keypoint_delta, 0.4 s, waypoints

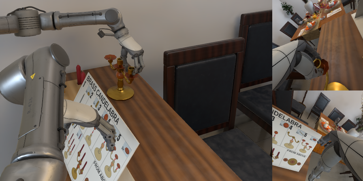R -116 517 573, 1 100 0, 97 -1 25, 104, tips 9 -10 133, 25 112 135, 7 113 135, -11 113 131. L -6 631 1174, 0 100 -1, -82 0 57, 25, tips 15 -30 134, 26 -71 135, 6 -71 135, -11 -47 60. Base. Camera 806, 1 53 85, 100 -2 0

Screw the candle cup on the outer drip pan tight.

R500500500 L501498499503501498496501503t500500500i500501500m500501500r500500500 B500500500
